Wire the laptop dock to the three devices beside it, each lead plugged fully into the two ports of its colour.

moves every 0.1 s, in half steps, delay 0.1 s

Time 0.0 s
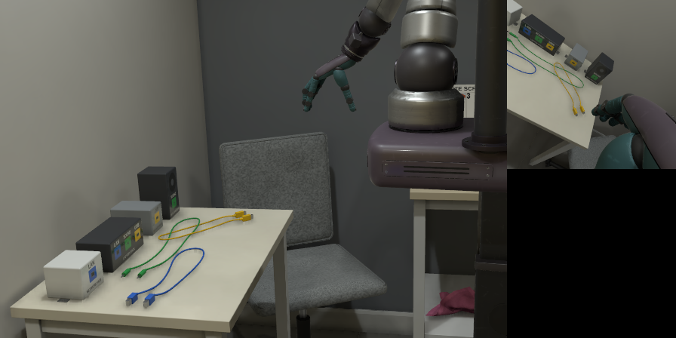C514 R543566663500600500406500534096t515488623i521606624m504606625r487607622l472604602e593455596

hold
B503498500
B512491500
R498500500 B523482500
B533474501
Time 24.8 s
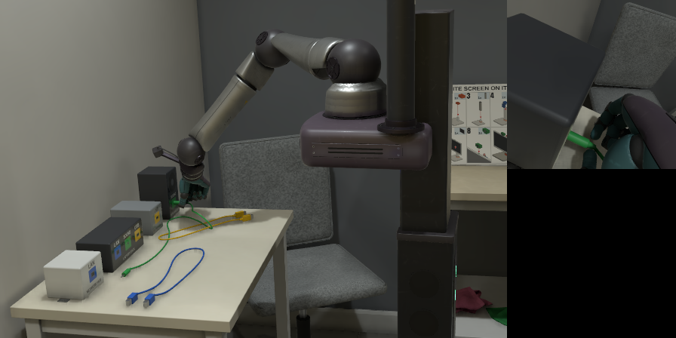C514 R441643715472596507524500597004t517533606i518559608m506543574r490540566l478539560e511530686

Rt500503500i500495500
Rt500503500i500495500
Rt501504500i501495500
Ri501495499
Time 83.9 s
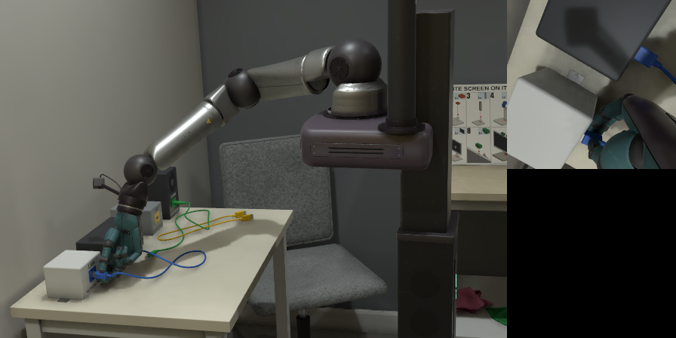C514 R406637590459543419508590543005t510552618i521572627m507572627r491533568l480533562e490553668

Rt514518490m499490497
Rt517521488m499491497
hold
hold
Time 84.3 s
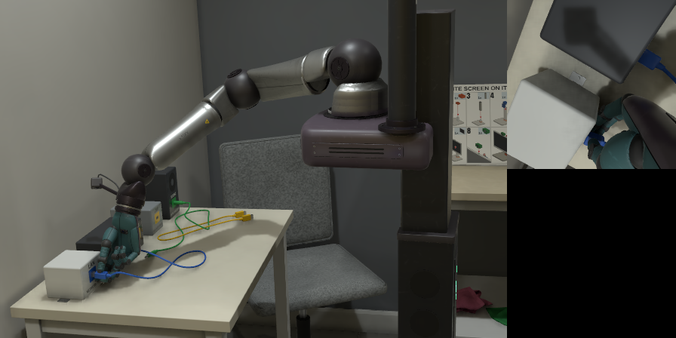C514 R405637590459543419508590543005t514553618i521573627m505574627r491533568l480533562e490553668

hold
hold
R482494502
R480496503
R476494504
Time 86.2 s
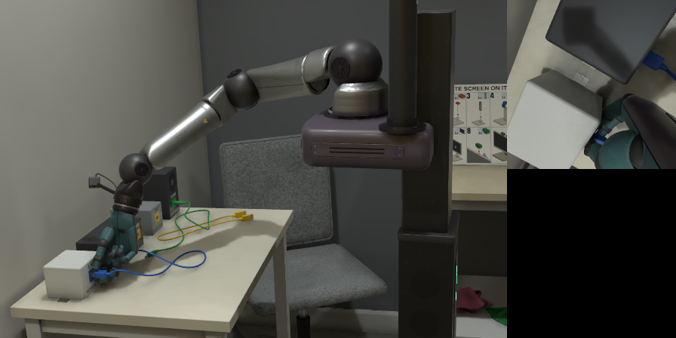C514 R404636590459543419508590543006t519553619i518574627m502573626r491533568l480533562e489553667

hold
hold
hold
Rt494499500i500511500m499514500
Rt491499500i499519499m499516500
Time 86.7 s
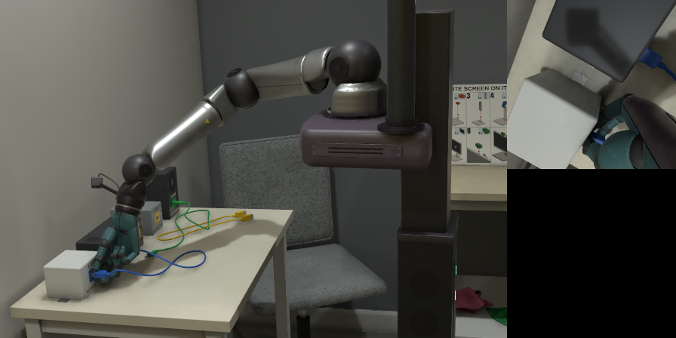C514 R405636590458542419507590543005t521553619i520574627m502573626r491533568l480533562e489552668

Rt489498500i499520499m500516499
Rt491499501i501520498m500506500
Rt497500500i504512498m500498500
Rt505502500i506501500m500495501
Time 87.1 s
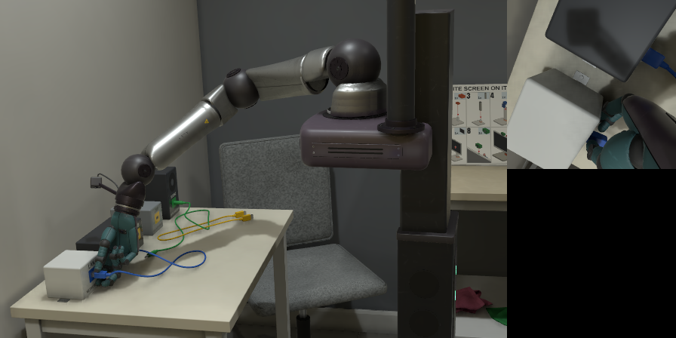C514 R405636589458542419507590543026t510551620i518594626m501589626r491533568l480533562e489553668

Rt513504499m500495500
Rt518506497
Rt517509494
Rt510509493
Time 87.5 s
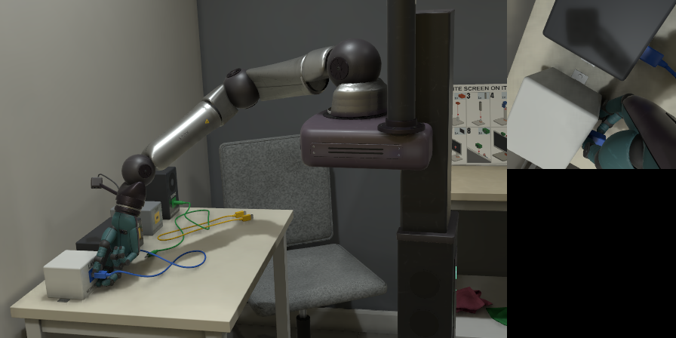C514 R405636589458542419507590543022t523552620i521594626m501584626r491533568l480533562e489553668

Rt504509493
Rt499509493i503499500
Rt494510492
R498498507t491510492
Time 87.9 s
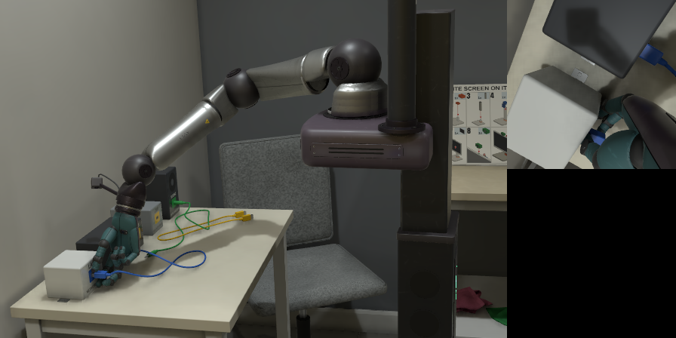C514 R405636589459542419507590543020t524554617i522594626m501584626r491533568l480533562e489553667

R506494515t489511492i504499500
R516488523t489510494
R533480533t494508497
R548472535t502502503
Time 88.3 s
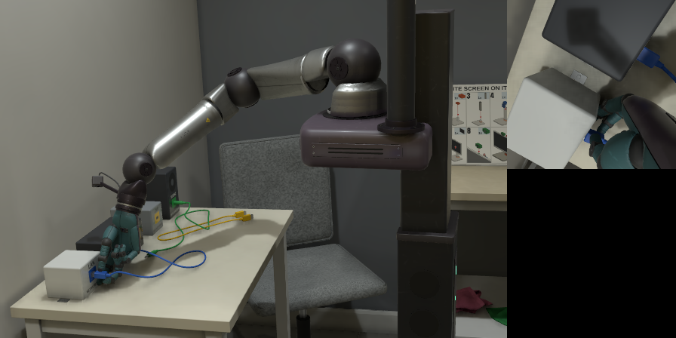C514 R406635590458542419507590543014t511560612i522593626m501584626r491533568l480533562e491552669

R554472527t507492508i502501500
R550476518t507490507m502500500
R534486510t505492504m502500499
Rm502500499
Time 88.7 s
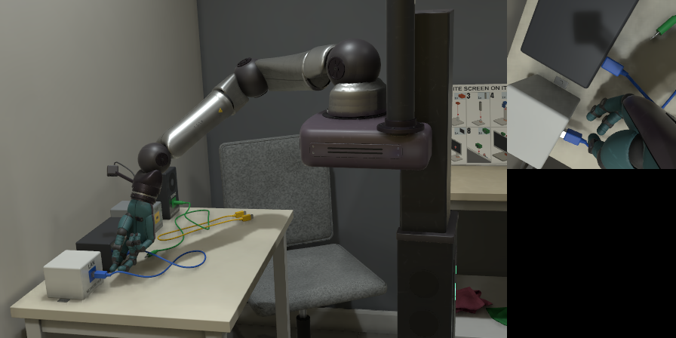C514 R415631596458542420506590543018t516556618i526594626m502584626r491533568l480533562e498546677

hold
Rm501501500
hold
R504496501e502504501
R513486509502500500500e510498508
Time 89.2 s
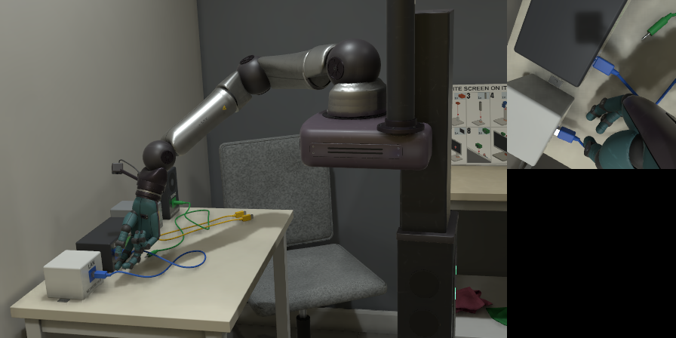C514 R416630596458542419506590543021t518553619i526594626m504584625r491533568l480533562e498546677

R523476517506500499500e514478513
R522470513525502494500e484436494
R516474504547504490500
R501480487561506489500
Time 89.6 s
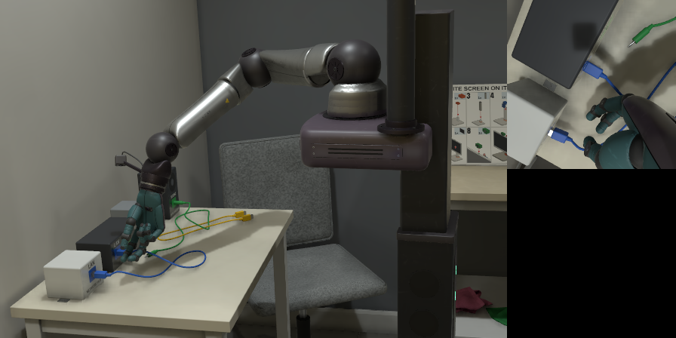C514 R420627599459554426510583555021t518553619i526594626m504584625r491533568l480533562e496536676

R490490478565508490500
R482498471568508491500
R478502469568508493500
R477506465568508493500
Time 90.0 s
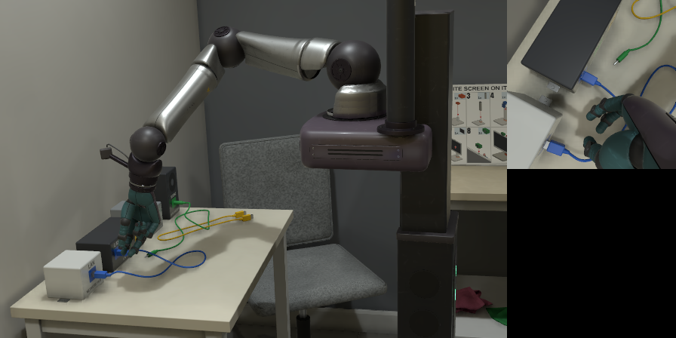C514 R417627596461581457517553583021t518553619i526594626m504584625r491533568l480533562e478524654

R476510463568508493500e425512342
R479514464567506495500
R481516468561506497500
R488514476547504498500
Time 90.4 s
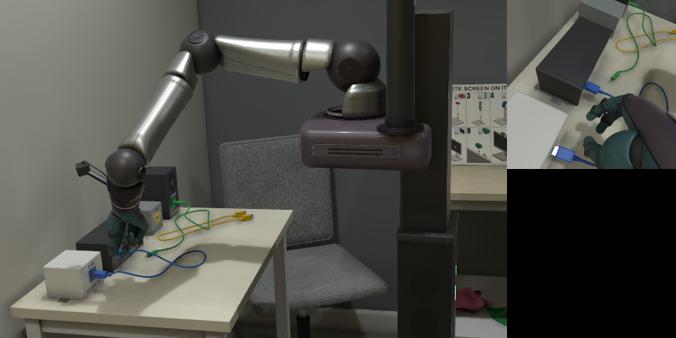C514 R413630591463593495522514596021t518553619i526594626m504584625r491533568l480533562e466528626

R494510485532504498500
hold
R500502500506502500500
hold
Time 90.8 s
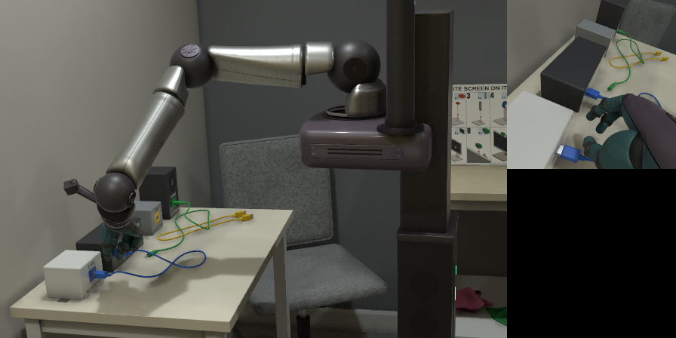C514 R411631589464593509524500597021t518553619i526594626m504584625r491533568l480533562e464531616

hold
hold
Rt500485503i493498499m500478490r499507498l499506498
Rt500474499i489489488m502459456
Rt499468491i491488486m502465451
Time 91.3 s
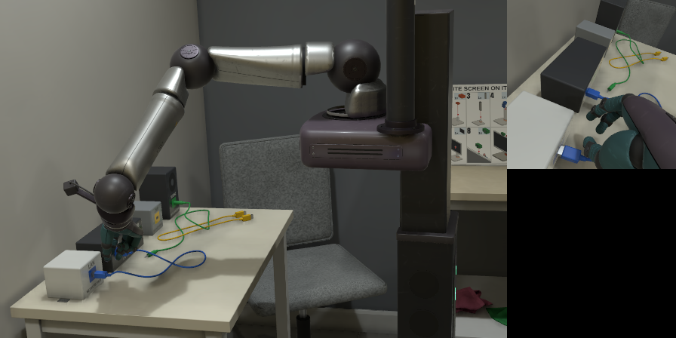C514 R411632589464593509524500597021t518550620i524593626m504579624r490534567l480535561e464532616

Rt498474486i497488484m502485463r500502500
Rt498486488i500490491
Rt500505494i501490496
Rt501505498i501491499
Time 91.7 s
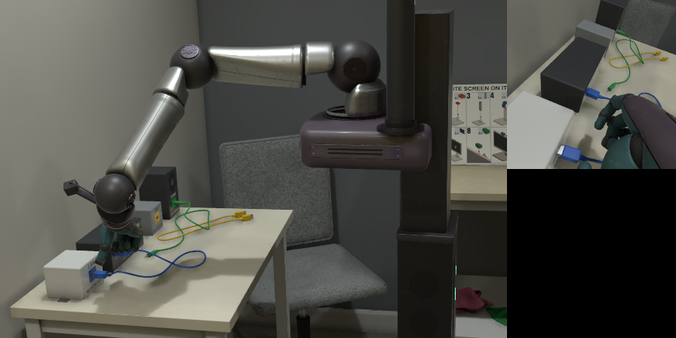C514 R411632589464593509524500597027t516518607i516575608m506544574r490540566l479539560e464532616

Rt501509499
Rt500500499i500496500
Rt500499500
Rt501500500i500498500
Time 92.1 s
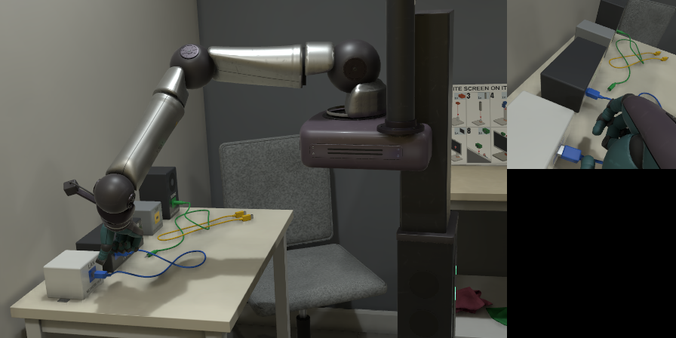C514 R411632589464593509524500597015t517525606i517567608m506544574r490540566l479539560e464532616

Rt500503500
Rt500502499i501497499l500500499
Rt500506498i501493497m500500498r500500498l500500498
Rt500501499i500498499m499500500r500501500l500499500
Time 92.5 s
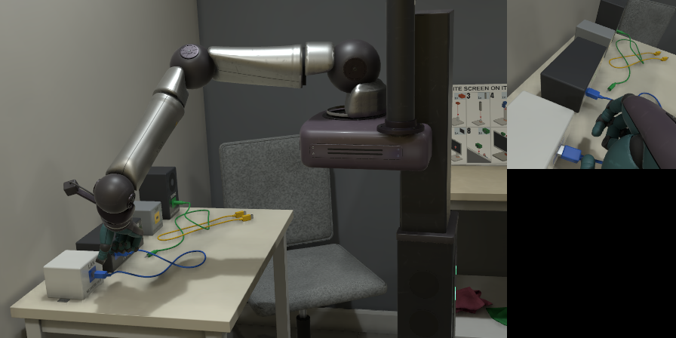C514 R411632589464593509524500597013t517527606i517566608m506544574r490540566l479539560e464532616

Rt500500501i499502501m500500501r500500501
Ri499504502l500500501
hold
hold
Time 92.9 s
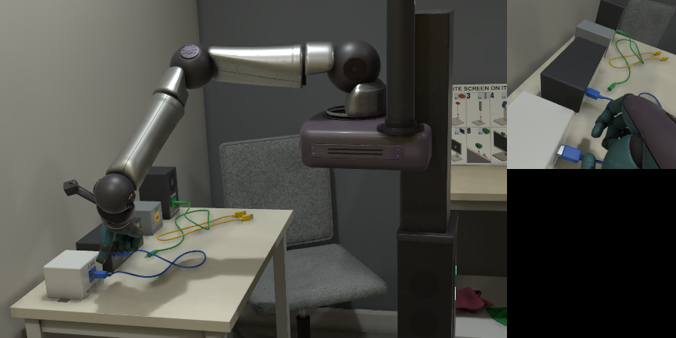C514 R411632589464593509524500597012t517528606i517565608m506544574r490540566l478539560e464532616

R504516501
R504536501
R502552501
R500554502
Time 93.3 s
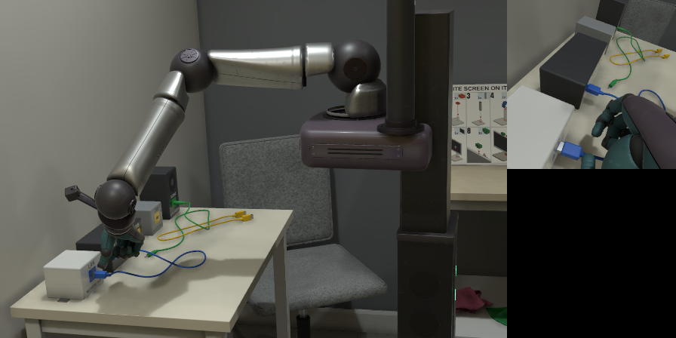C514 R412636589464593509524500597012t517528607i517566608m506544574r490540566l478539560e464534615

R502546501
R502532501
R502514501
hold
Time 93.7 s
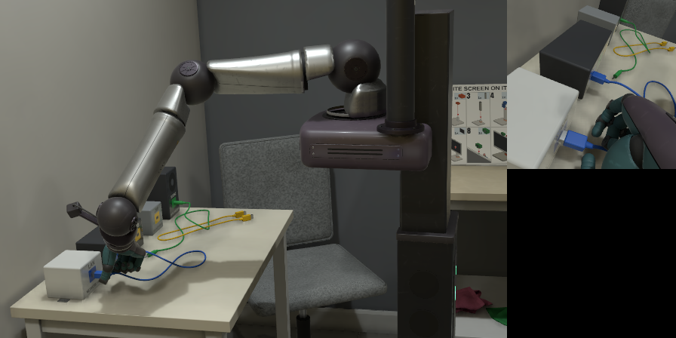C514 R412644589464593509524500597012t517528607i517566608m506544574r490540566l478539560e464541613

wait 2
Rt500505500i500495500
hold
Ri501495500
Ri501495500
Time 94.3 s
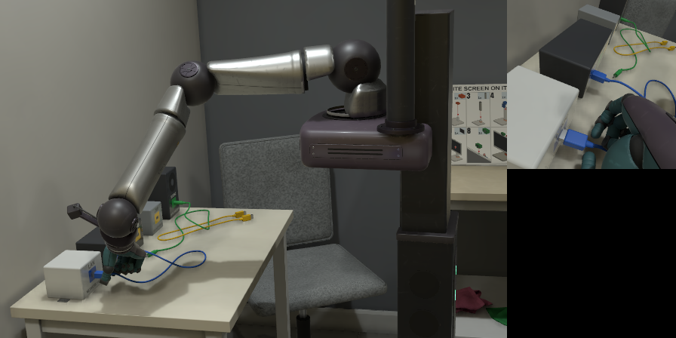C514 R412644589464593509524500597006t517532607i518562608m506544574r490540566l478539560e464541613

Rt500501500i500495500
Rt500502500i500495500
Rt500503500i500495500
Rt500504500i501495500
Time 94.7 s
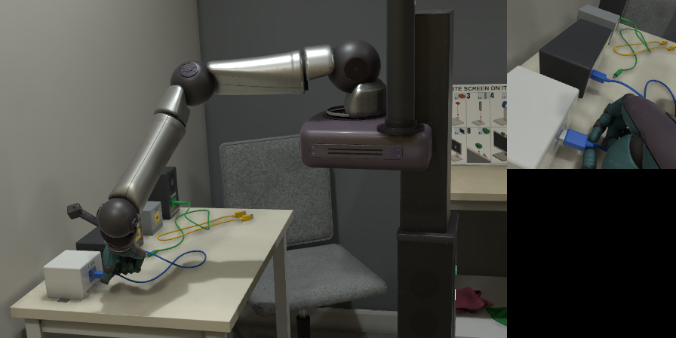C514 R411644589464593509524500597001t517534607i518556608m506544574r490540566l478539560e464541613

Ri501495499
Rt500499499i500499499
Rt501510494i502489493m500500499r500500498l501500499
Rt503520486i504480484m500500497r500500497l501500497
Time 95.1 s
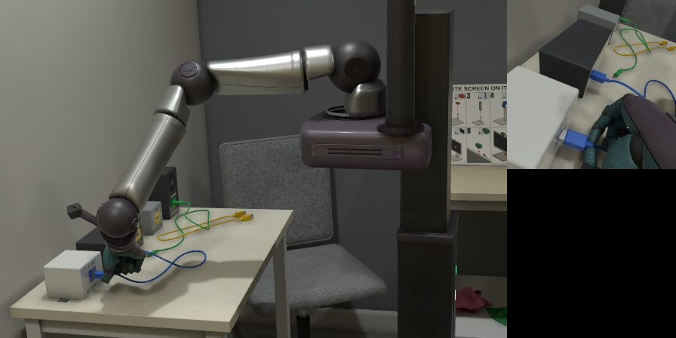C514 R412644590464593509524500597000t517535607i519554608m506543574r490540566l478539560e464541613

Rt504527480i506476478m500500497
Rt504526481i506476479m500500497r500500497l501500497
Rm500500497r500500497l501500497
Rt504524484i506477480m500500497
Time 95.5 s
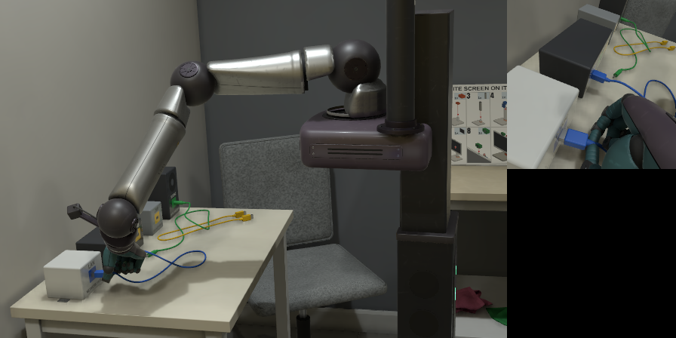C514 R411644590464593509524500597000t517539604i519552607m506544571r490540563l479539557e464541613

Ri505479482m500500497r500500497l500500498
Rt505524483i506478480m500500497l500500498
Rt505525481i506477478m500500497r500501497l500500498
Rm500500497l500501498
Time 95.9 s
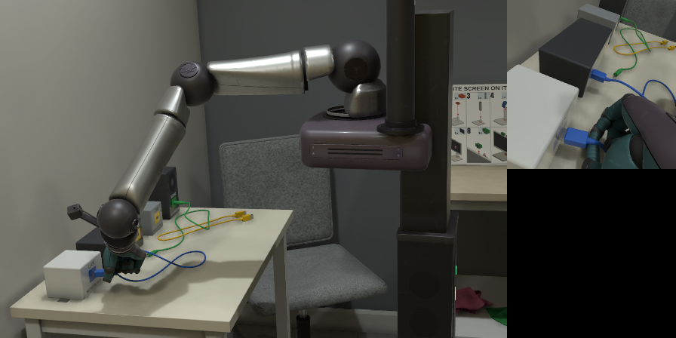C514 R412644589464593509524500597000t517541605i520549607m507544567r490540560l479539554e464541613

Ri506476477m500500497r500501498
Rt506525480m500501498r500501498
Rl500501499
Rr499501499
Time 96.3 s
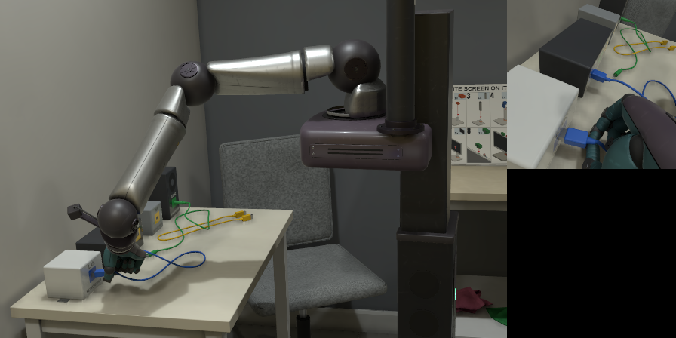C514 R412644589464593509524500597000t517542605i520549608m507545563r490541557l479541552e464541613

Rr499502499l500501499
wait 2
Rt505523482i506478479r500500501l500500501
Rt503511493i502491490m500500503r500499504l501499503
Rt501496500i499508498m500497507r500498507l501498507
Rt501489501i498514500m500497508r500498508l500499504
Ri498513501m499499509l500499502
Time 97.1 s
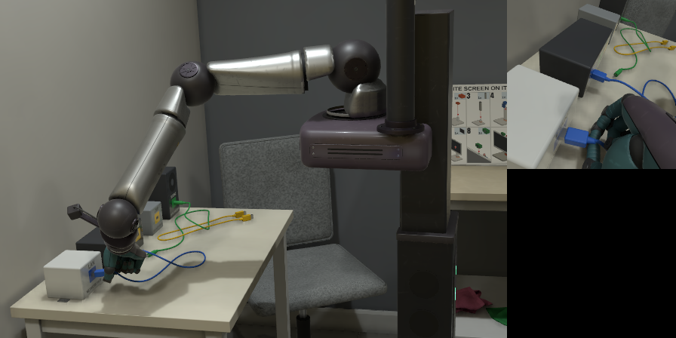C514 R411644589464593509524500597000t517538605i519556606m507542569r490541562l478540556e464541613

Rt501491502m499500506r500499503l500500502
Rt500497501i500502501m500501505r500500502
Rt500499500m500502504
Rm500502504l501500501
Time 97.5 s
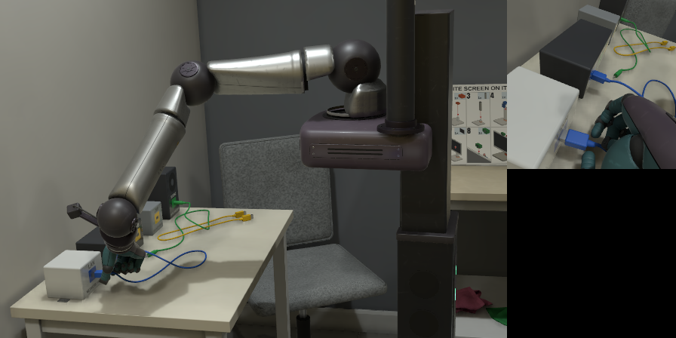C514 R411644589464593509524500597008t518530607i518564608m506542574r490540566l478540558e464541613

hold
Rl500500501
R502498501
R502496501m500501500
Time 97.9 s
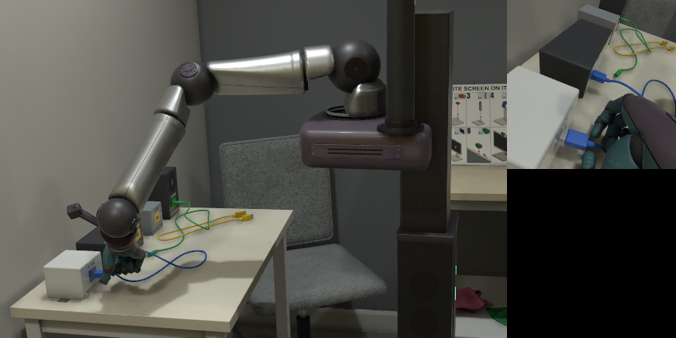C514 R411644590464593509524500597009t518530606i518563608m506544578r490540566l478540559e464541613

R502492501
R504488501m500500498
R504488501
Rm500499498
